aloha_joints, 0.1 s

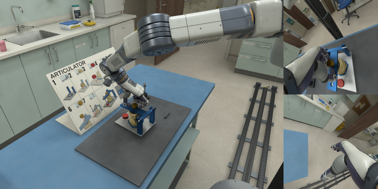R joints 106 15 -74 86 -111 99 -114, 584 2 537, 0 0 -100, 100 0 0, 96, tips 15 -12 123, 21 106 124, 4 106 125, -13 107 122, -28 104 102. L joints 71 75 -107 65 -53 85 35, 352 550 102, -1 0 -100, 54 84 0, 21, tips 16 -22 107, 17 -71 108, 6 -44 66, -10 -42 58, -22 -40 53. Torso joints 876. Base. Camera -317 792 630, 78 -32 -54, -38 -92 0
[1.231, 1.314, -1.870, 1.134, -0.931, 1.477, 0.617, 0.22, 0.016, -0.022, 0.107, 0.017, -0.071, 0.108, 0.006, -0.044, 0.066, -0.010, -0.042, 0.058, -0.022, -0.040, 0.053, 1.851, 0.270, -1.285, 1.509, -1.937, 1.721, -1.981, 1.00, 0.015, -0.012, 0.123, 0.021, 0.106, 0.124, 0.004, 0.106, 0.125, -0.013, 0.107, 0.122, -0.028, 0.104, 0.102, 0.876, 0.000, 0.000, 0.000]

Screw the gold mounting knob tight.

[1.163, 1.429, -1.830, 1.191, -0.716, 1.262, 0.913, 0.21, 0.016, -0.022, 0.106, 0.017, -0.071, 0.107, 0.006, -0.043, 0.073, -0.010, -0.042, 0.062, -0.021, -0.040, 0.057, 1.852, 0.270, -1.285, 1.511, -1.937, 1.722, -1.980, 1.00, 0.015, -0.012, 0.123, 0.021, 0.106, 0.124, 0.004, 0.106, 0.125, -0.013, 0.107, 0.122, -0.028, 0.104, 0.102, 0.876, 0.000, 0.000, 0.000]
